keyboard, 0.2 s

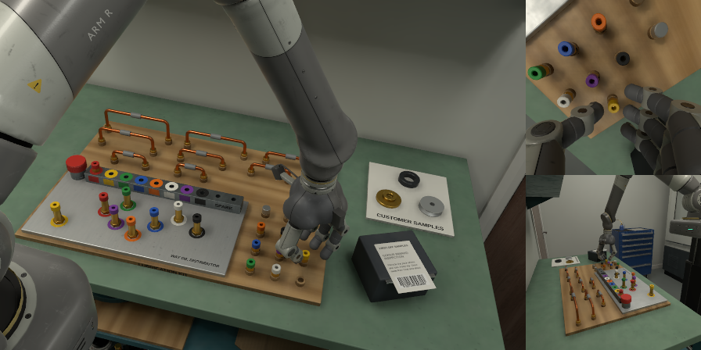R 151 694 598, 5 100 5, 76 -7 65, 25, tips 0 -25 176, 30 23 178, 0 23 178, -30 22 178. Base. Camera 758, 6 65 75, 100 -9 0

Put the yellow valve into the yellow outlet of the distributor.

> f9 x1
